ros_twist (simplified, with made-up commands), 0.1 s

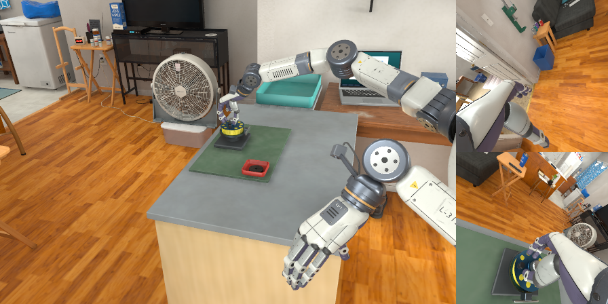R 456 -839 117, 0 0 -100, 54 -84 0, 31, tips 15 23 124, 24 69 125, 6 70 125, -10 40 66, -21 39 59. L 624 48 218, 0 0 -100, -100 0 0, 96, tips 15 12 123, 21 -106 124, 4 -106 125, -13 -107 122, -28 -104 102. Base. Camera 940 478 729, -30 -83 -47, -93 36 -4

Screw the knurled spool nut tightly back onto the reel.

right_twist: {linear: {x: -0.094, y: -0.049, z: 0.001}, angular: {x: 0.00, y: 0.00, z: 0.00}}
right_gripper: {position: 0.030}
right_thumb: {thumb_x: 0.000, thumb_y: 0.000, thumb_z: 0.000}
right_index: {index_x: 0.000, index_y: 0.000, index_z: 0.000}
right_middle: {middle_x: 0.000, middle_y: 0.000, middle_z: 0.000}
right_ring: {ring_x: 0.000, ring_y: 0.000, ring_z: 0.000}
right_little: {little_x: 0.000, little_y: 0.000, little_z: 0.000}
left_twist: {linear: {x: 0.000, y: 0.000, z: 0.000}, angular: {x: 0.00, y: 0.00, z: 0.00}}
left_gripper: {position: 0.096}
left_thumb: {thumb_x: 0.000, thumb_y: 0.000, thumb_z: 0.000}
left_index: {index_x: 0.000, index_y: 0.000, index_z: 0.000}
left_middle: {middle_x: 0.000, middle_y: 0.000, middle_z: 0.000}
left_ring: {ring_x: 0.000, ring_y: 0.000, ring_z: 0.000}
left_little: {little_x: 0.000, little_y: 0.000, little_z: 0.000}
cmd_vel: {linear: {x: 0.000, y: 0.000}, angular: {z: 0.00}}
